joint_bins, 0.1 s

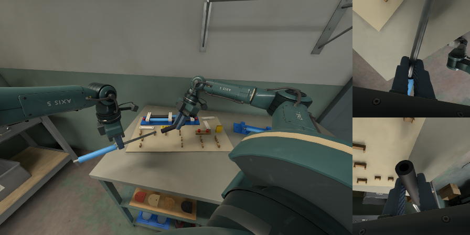R joints 82 80 -80 101 -63 78 118, 426 -340 945, 8 51 -86, -99 17 1, 20. L joints 111 -11 -117 62 -56 75 144, 481 -97 941, 0 1 -100, -99 16 0, 9. Torso joints 341. Base. Head -40 34. Camera 97 -57 1287, 63 -53 -56, -65 -76 0

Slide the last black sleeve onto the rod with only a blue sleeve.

128 125 128 126 127 127 129 0 128 128 128 128 128 128 128 0 128 128 128 128 128 128
